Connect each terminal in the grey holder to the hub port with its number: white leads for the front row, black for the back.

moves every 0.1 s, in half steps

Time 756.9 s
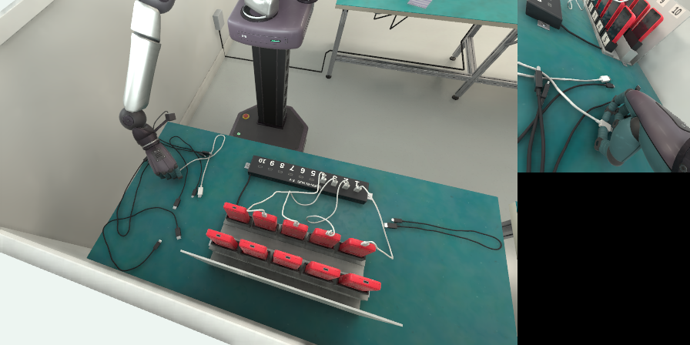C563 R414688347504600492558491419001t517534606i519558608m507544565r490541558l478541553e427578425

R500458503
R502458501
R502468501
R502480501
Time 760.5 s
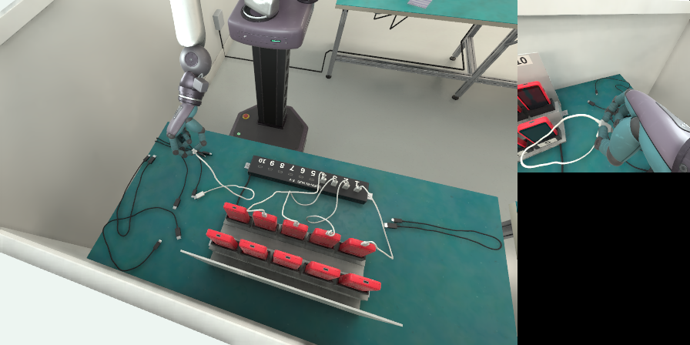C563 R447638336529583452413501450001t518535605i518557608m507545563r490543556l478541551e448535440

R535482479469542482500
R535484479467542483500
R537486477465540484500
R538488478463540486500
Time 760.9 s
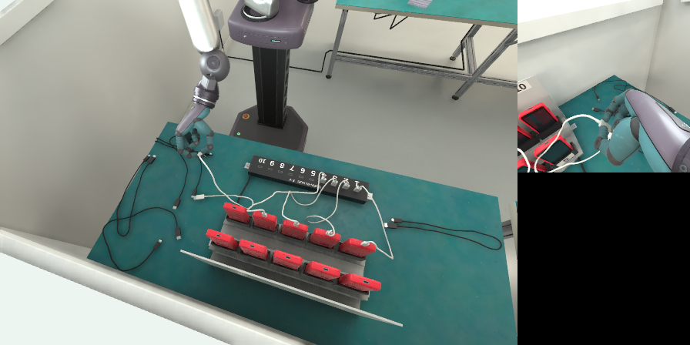C563 R452636332523571434405503470001t518535605i518557608m507545563r490543556l478541551e443540438

R537490477461538489500
R537492477463540490500
R535494479462538492500e506556435
R535494476462538494500e512560429
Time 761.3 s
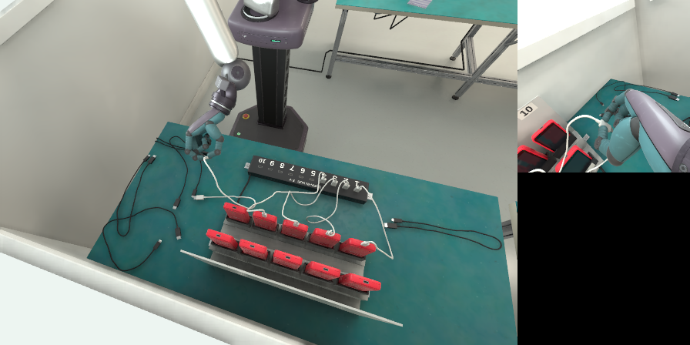C563 R457634327511556418401504489001t518535605i518557608m507545563r490543556l478541551e443547430

R534496478461538496500
R532498477460538498500
R534500478460538500500t500508497i502489493
R532502477460538500500
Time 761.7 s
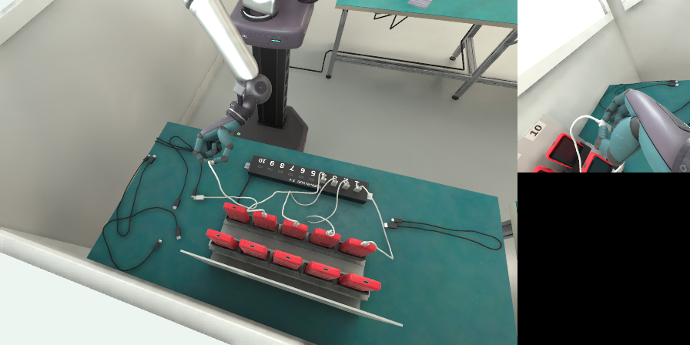C563 R461633323494538408400505508001t518535605i518557608m507545563r490543556l478541551e446556419

R533504475460538503500
R532506474459538505500
R530506473460538508500
R530508473461538509500
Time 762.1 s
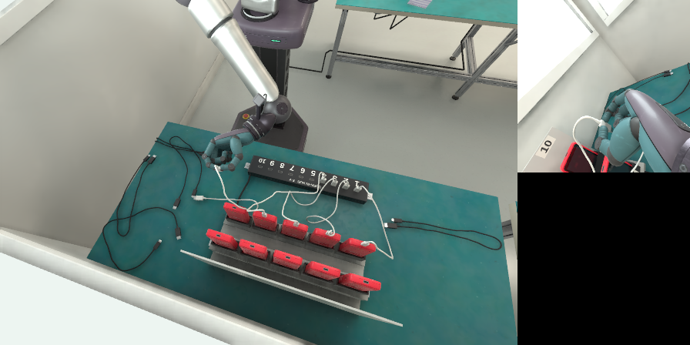C563 R465633318475518405404506527001t517535605i518557608m507545563r490543556l478541551e455567407

R532510467463536510500
R535518459467532511500
R539536437477524508500
R539556420
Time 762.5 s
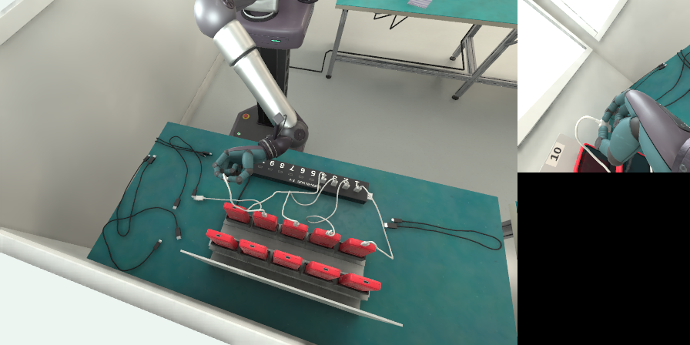C563 R470636311459501409409507541001t517535605i518557608m507545563r490543556l478541551e468581398

R530566423
R516564437
R506546462
hold
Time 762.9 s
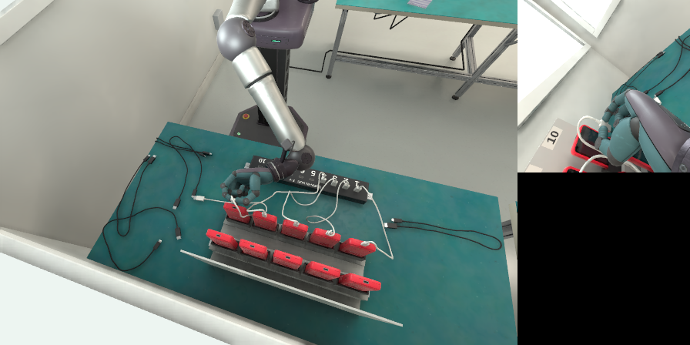C563 R473645301457500410410507543001t517535605i518557608m507545563r490543556l478541551e478595394

hold
hold
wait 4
R496498502
hold
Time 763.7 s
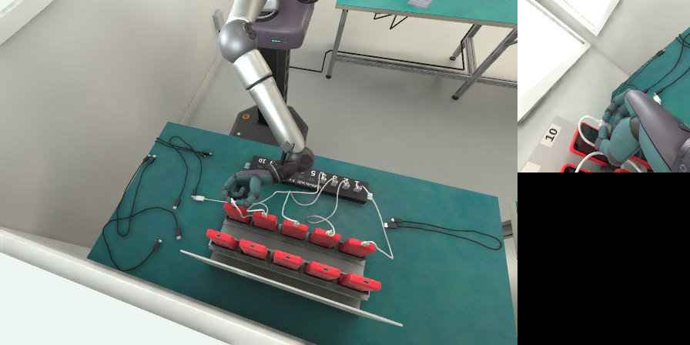C563 R473646300458500409410507542001t517535605i518557608m506545563r490543556l478541551e479596394

hold
R494506501504504505500t501513494i503485490
R493512500507508510500t502516492i504482487
R493514500506508512500t502517492i504481487
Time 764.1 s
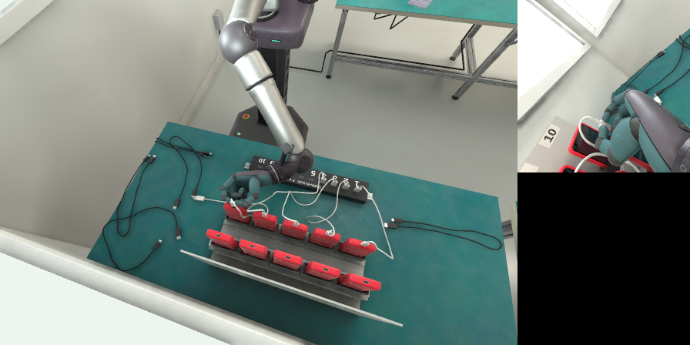C563 R472647300456500410410504544000t517535605i519557608m506545563r490543556l478541551e480597393

hold
hold
hold
hold
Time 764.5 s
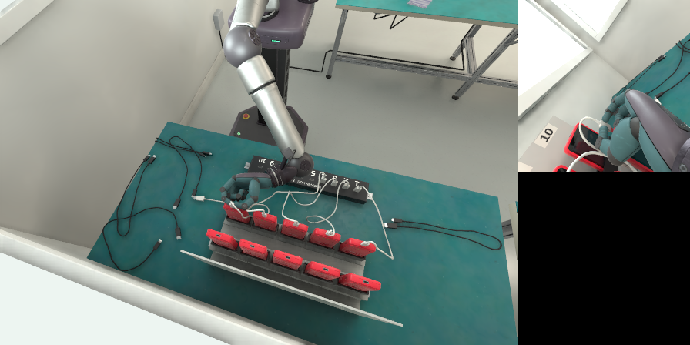C563 R471648300454500411411500546000t517536605i519556609m506545563r490543556l478541551e482600393

hold
hold
hold
hold
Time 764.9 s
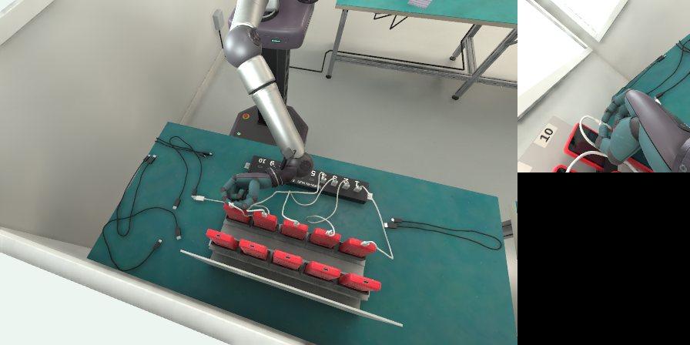C563 R471648300454500411411500546000t517537605i518556609m506545563r490543556l478541551e482600393

hold
R499492502t502515492i504481484
R499488502
R499486502
hold
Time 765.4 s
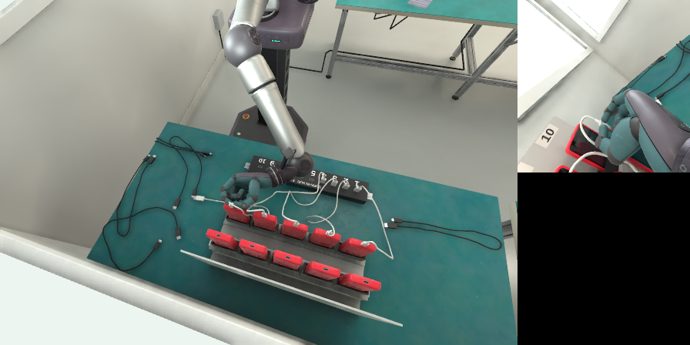C563 R471647300454500411411500546000t518537605i519556609m506545563r490543556l478541551e482599393

hold
hold
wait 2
R498498503 B500501500
R495498504 B500502500
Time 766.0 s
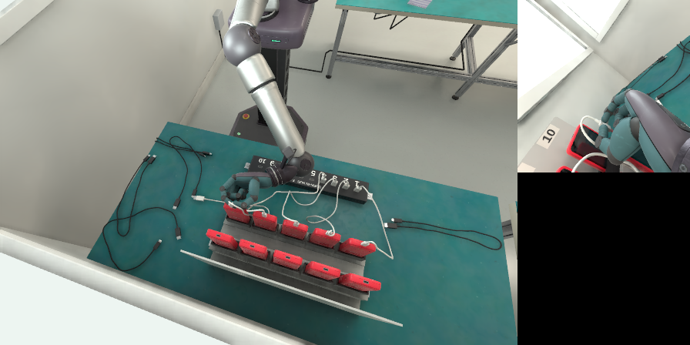C563 R471647300454500411411500546000t518537605i519556609m506545563r490543556l478541551e482599393

R492498507 B500504500
R488498509 B501505500
R486498509 B501507500
R481498509 B501508500
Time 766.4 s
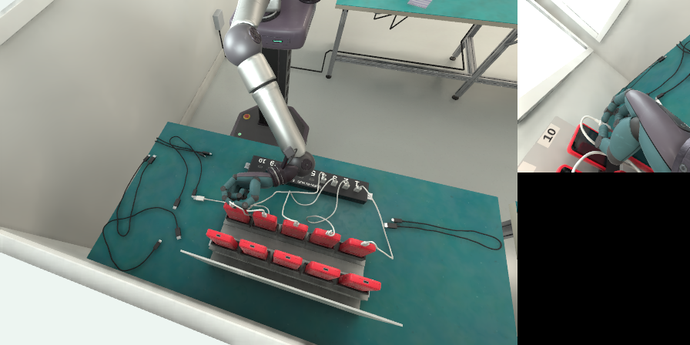C563 R472647300454500411411500546000t518537605i519556609m506545563r490543556l478541551e482598393

R477498511 B501509500
R476498512t502514493 B501510500
R471498513 B501511500
R469498515 B501512500
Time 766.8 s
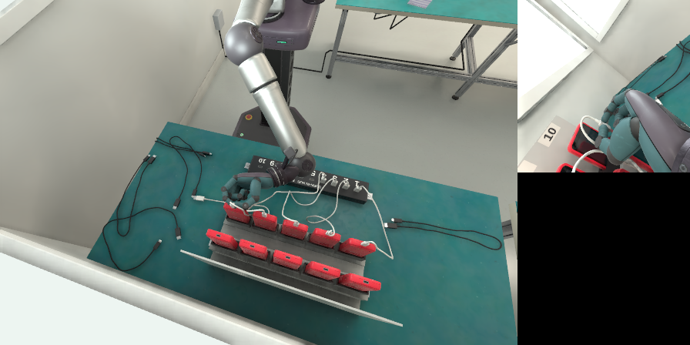C563 R472647299454500411411500546000t518537605i519556609m506545563r490543556l478541551e483597392

R467498518 B502513500
R464498518 B502514500
R461498519t502517490i504481486 B502515500
R460498518 B502516500
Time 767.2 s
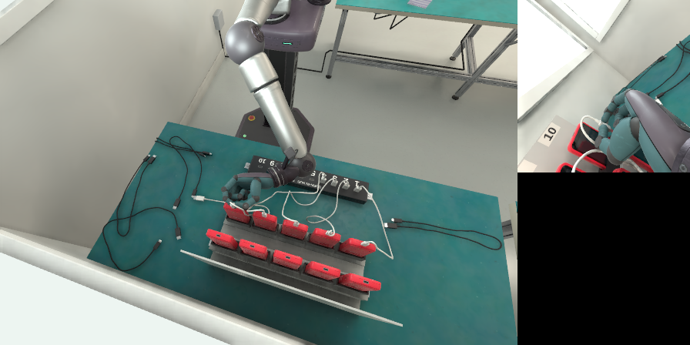C563 R473647299454500411411500546000t518537605i519556610m506545563r490543556l478541551e484595390

R459498519 B502516500
R457498521 B502517500
R455498521 B502517500
R455498521 B502518500
